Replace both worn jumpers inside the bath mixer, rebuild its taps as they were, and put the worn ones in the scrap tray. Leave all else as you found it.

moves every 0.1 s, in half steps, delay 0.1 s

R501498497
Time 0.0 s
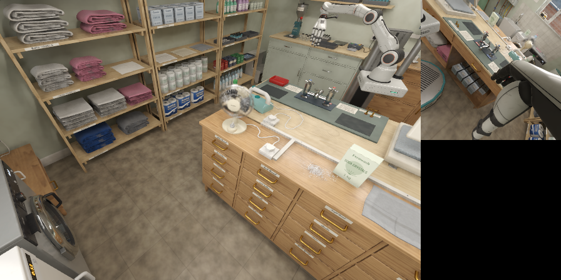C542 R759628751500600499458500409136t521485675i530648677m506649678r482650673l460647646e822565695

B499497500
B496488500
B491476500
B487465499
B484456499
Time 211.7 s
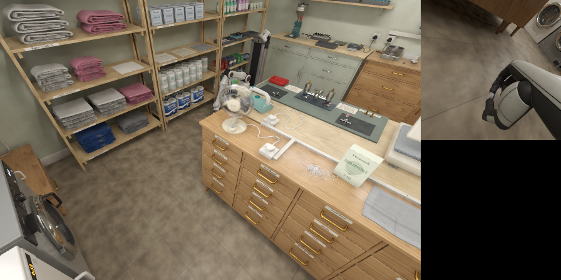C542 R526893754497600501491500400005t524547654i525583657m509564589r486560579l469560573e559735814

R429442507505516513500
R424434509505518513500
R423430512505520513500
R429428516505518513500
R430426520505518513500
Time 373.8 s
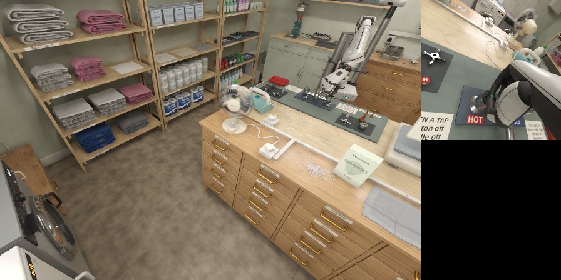C542 R731678581500600501410500457000t524551655i526579658m509562605r486557594l470555585e805573683

R501500502t501507496i501493495m500499495r500500496l501500496
Rt501508496i501493495r500500496l501501496
R501496502t501509497i501492496m500500495r500500496l501501496
R501486502m500500495r500500496l501501496
R499476503498500501500r500501496
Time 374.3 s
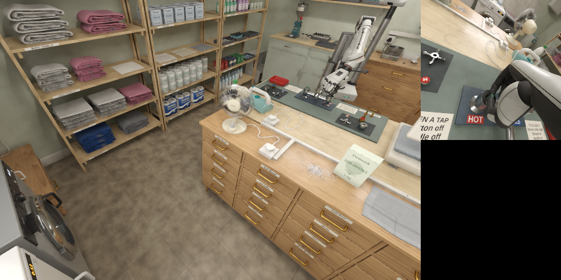C542 R731678581500600501410500457000t524552654i526578656m509561600r486557589l470556580e805573683

R498468501m500500496r500501496l500501497
R499464503m500500496r500501496l500501497
R498456505500504500500
R494452511500510500500m500500496r500501496l500501497
R481466527502516499500
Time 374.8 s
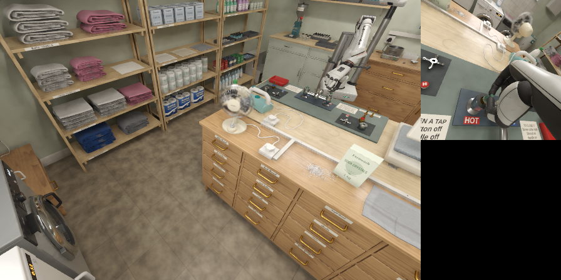C542 R730670582500600500409500458000t524553654i526578657m509562593r486558583l470558575e807573686

R465486547502520499500m500501497r499502498l500501498
R453498564500520500500
R445502576500522500500m500502499r499502499
R439502585500522500500
R438504586503522501500
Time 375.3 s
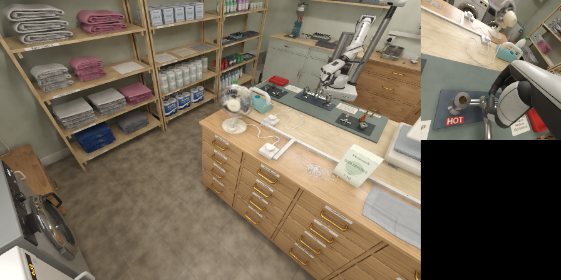C542 R720665595500600499403500475000t524553654i526578657m509563589r486560580l469559573e809573690

R438506586503522501500
R438508586501524502500
R438510586501524502500
R438512586503522501500
R439516583503522503500
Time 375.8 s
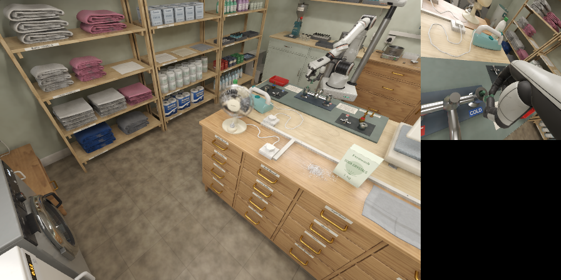C542 R704667619501600499400501496000t524553654i526578657m509564589r485560580l469559573e811573691

R441518582503522503500
R441520582503522501500
R439524583503524501500
R441526582503524503500
R441528582502522504500
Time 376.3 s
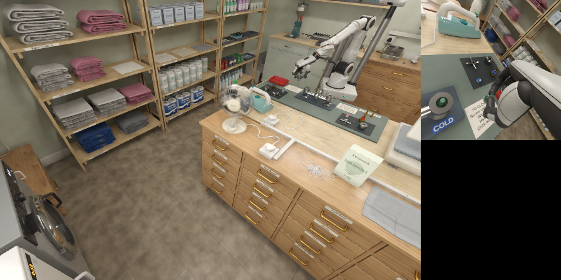C542 R687673642502600499402502517000t524553654i526578657m509564589r485560580l469559573e806573687

R438526581502522504500
R440526580503524501500
R442526580503524501500
R443526577503522503500
R450522568503522503500
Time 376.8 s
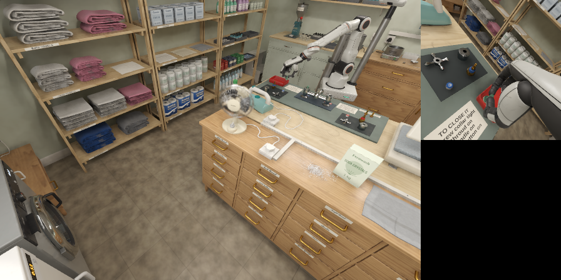C542 R671680664502600499408502538000t524553654i526578657m509564589r485560580l469559573e794574684

R458518556502522504500
R472512537502516504500
R480508525503512503500
R492504512
hold
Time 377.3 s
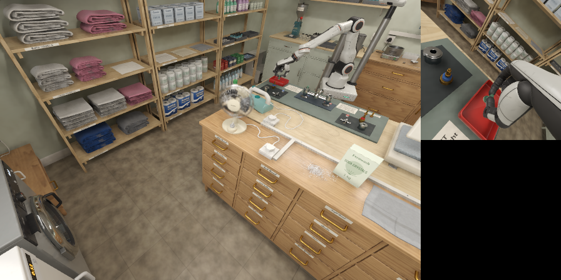C542 R661685678501600499415501553000t524553654i526578657m509564589r485560580l469559573e784577683

hold
hold
hold
hold
R501498497
hold
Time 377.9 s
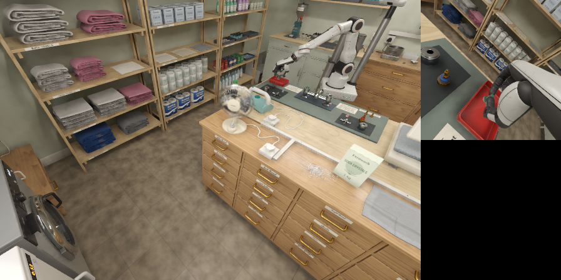C542 R660685678500600500416500554000t524553654i526578657m509564589r485560580l469559573e783577683

R502498499
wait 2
R504508500500508500500
R507520501500514500500
R505530502500516500500
R503532501500516500500
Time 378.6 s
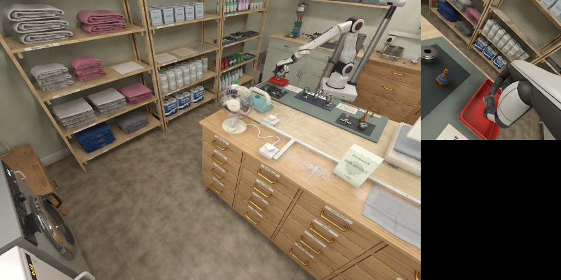C542 R661688678500600500419500558000t524553654i526578657m509564589r485560580l469559573e782577682

R502528499500516500500
R502518499500516500500
R502512499500512500500
R502512499500506500500
hold
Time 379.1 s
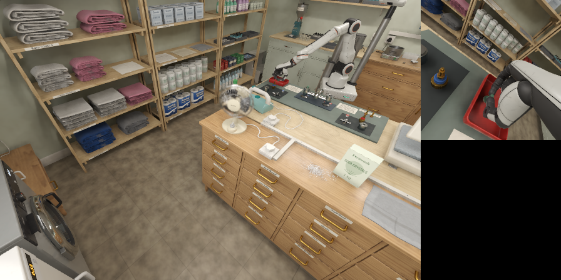C542 R661694678500600500428500569000t524553654i526578657m509564589r485560580l469559573e777579680

R503500501
hold
hold
R502498499500502500500t501506498i501494497
Rt500502499i500498499
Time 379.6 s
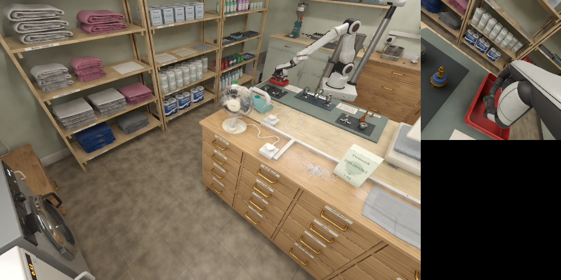C542 R661695678500600500428500570000t524553654i526578657m509564589r485560580l469559573e776579680

Rt500499500i500501500
R501498502t500499500i500501500
R501496502t500498500i500502500
R502494499t500498500i500502500
R502486499t500494500i499507499m500499502r500499502l500499502
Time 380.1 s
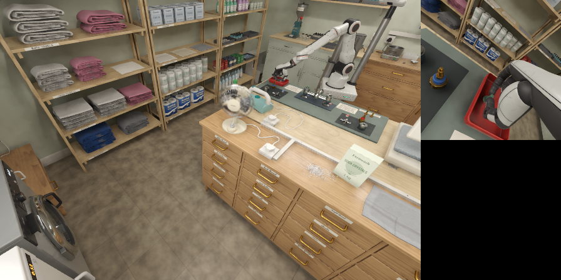C542 R661695678500600500429500570001t524550654i526581657m509564589r485560580l469559573e776579680

R502476499t500492500i499509499m500499508r500498506l500500504
R506460493t500494500m500497511r500499505l500498504
R512448482t500498500m500498510r500498510l502496505
R525450462m499500508r500499507l501497505
R538460439r500499507l501500503
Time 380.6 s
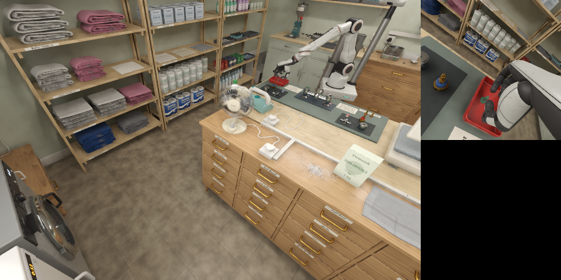C542 R663686675500600500429500570011t524543654i525590656m509561601r486558589l469556578e780578680

R548470422l501500502
R552474416m500500502l501500503
R554478414i500499500
R552484414
R554484414l500500502
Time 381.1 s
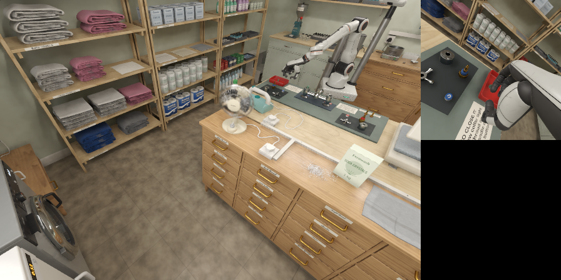C542 R676678654499600501429499570011t524544654i525590656m509561605r486557594l470555583e789576678

R554484415
R554484414
R552486414
R552488414
R549490420
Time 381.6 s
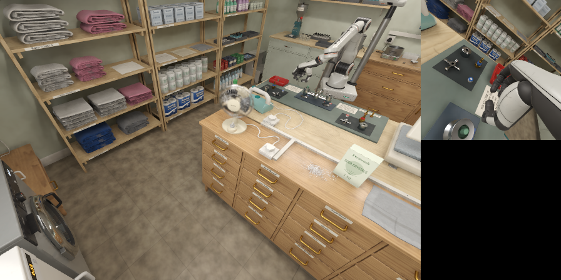C542 R690674630499600501429499571011t524544654i525590656m509561605r486557594l469555585e792576675

R543492431
R535496443
R526498457
R517498474
R508498488
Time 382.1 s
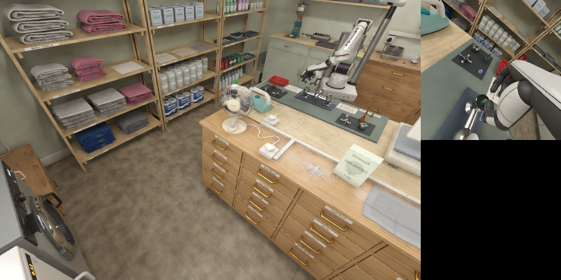C542 R699672614499600501429499570011t524544654i525590656m509561605r486557594l469555585e792577669

hold
hold
hold
hold
hold
hold
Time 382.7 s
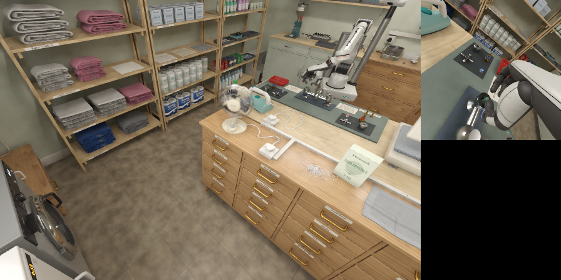C542 R700672613500600500429500570011t524544654i525590656m509561605r486557594l469555585e792577669

R500500504
hold
R501498502
hold
hold
R502512499t500505500i500495500
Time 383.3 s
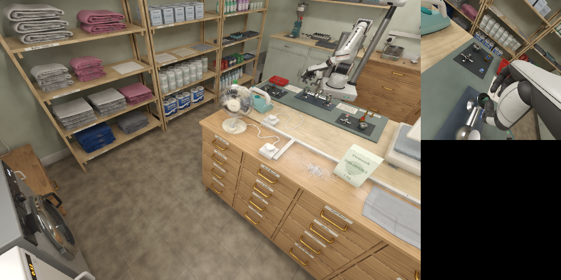C542 R700672613500600500429500570011t524544654i525590656m509561605r486557594l469555585e792577669

R502526499
R502530499i500495500
R500524500t500502500i500495500
R501512502t500502500i500495500
Ri501495500
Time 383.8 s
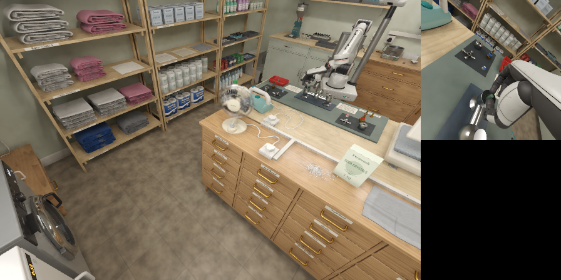C542 R700679613500600500429500570002t524549654i525584657m509561605r486557594l469555585e790577667

R501498502t501503500i501495500
Rt501503500i501495500
Rt500504500i500494499
Rt500501499i500498498l501500499
Rt501504497i501495496m500500496r500500497l501501497
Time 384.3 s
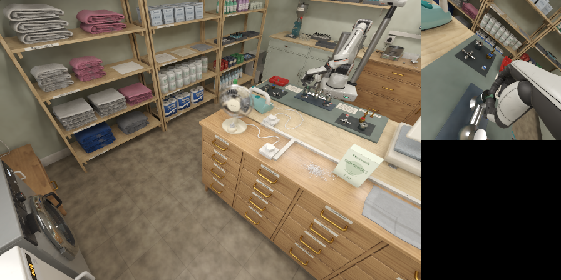C542 R700678613500600500429500570000t524551655i526579658m509561605r486557594l470555585e790577667

Rt501507496i502492495m500499495r500500496l501501496
R501498502m500500495r500500496l501501496
R501486502t501508497i501492496m500500495r500500496l501501496
R501474502m500500495r500500496
R501464502m500500496r500501496l500501497
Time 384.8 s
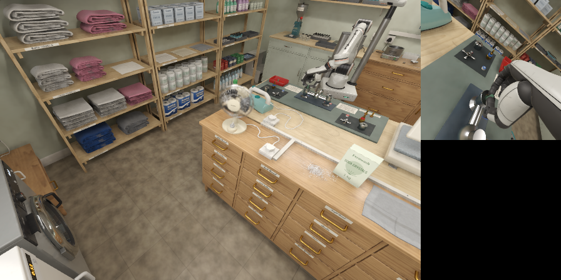C542 R700677613500600500429500570000t525552654i526578656m509561598r486557588l470557579e791577667

R501460502m500500496r500501496l500501497
R499456507m500500496r500501496l500501497
R494458517
R485476538m500501496r500501496l500501497
R474500558
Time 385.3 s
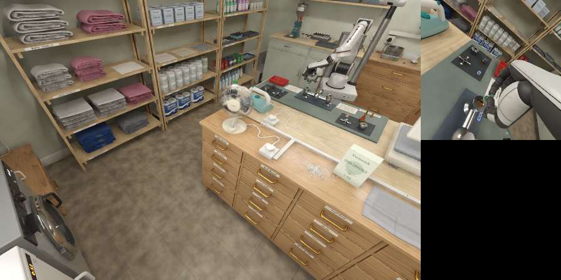C542 R699666616500600500429500570000t525552654i526578656m509561592r486558583l470558575e793576670

R465520579
R461524591m500502499r499502499l500501499
R460526598
R459524596
R458526599501500502500
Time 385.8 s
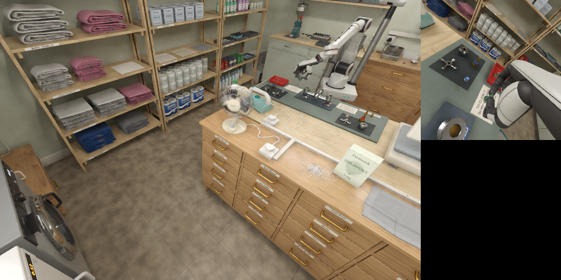C542 R689672639501600500429501570000t525552654i526578656m509564589r486560580l469560572e795575677

R457526597
R457526597
R459526596
R459524596
R461524596
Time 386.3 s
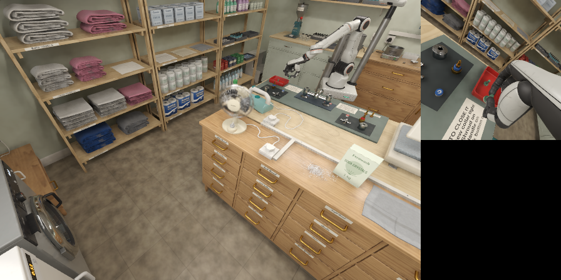C542 R677680665501600499428502570000t525552654i526578656m509564589r486560580l469560572e793575681

R465522583
R470520570
R479512549
R485508532
R493502516
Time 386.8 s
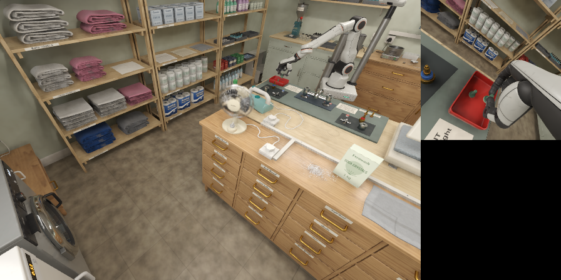C542 R669685684501600499429501570000t525552654i526578656m509564589r486560580l469560572e788575683

hold
R502498499
hold
hold
hold
hold
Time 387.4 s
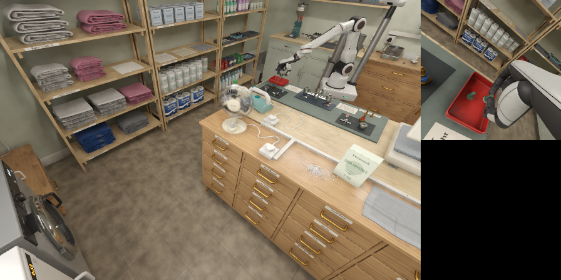C542 R668685685500600500429500570000t525552654i526578656m509564589r486560580l469560572e788576684

R502498499
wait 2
R502510499
R502520499
R502530499
R500532500
R502528499
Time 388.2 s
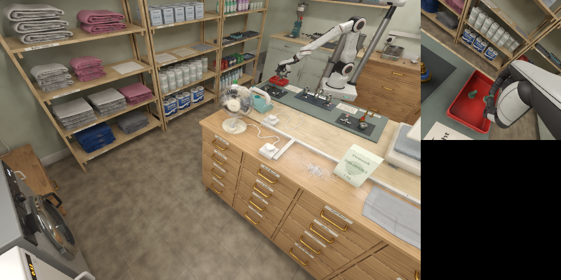C542 R669689685500600500429500570000t525552654i526578656m509564589r486560580l469560572e786576683

R502520499
R502512499
R500510500
R500506500
hold
